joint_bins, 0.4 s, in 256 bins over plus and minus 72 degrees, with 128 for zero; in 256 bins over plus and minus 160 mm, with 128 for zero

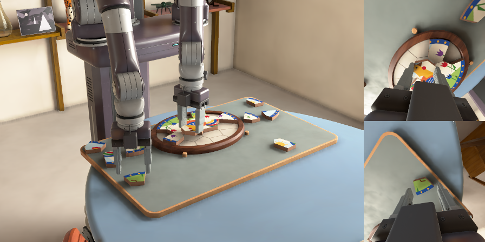R joints 16 41 38 70 1 29 17, 479 -310 56, 1 0 -100, -56 -83 -1, 64. L joints -37 50 12 96 0 22 -37, 392 -58 70, 0 0 -100, -96 -28 0, 51. Torso joints 682. Base. Camera 1406 -833 688, -73 53 -43, 59 81 0

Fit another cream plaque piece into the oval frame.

128 130 128 127 128 128 129 173 128 128 128 128 128 128 127 113 128 128 128 128
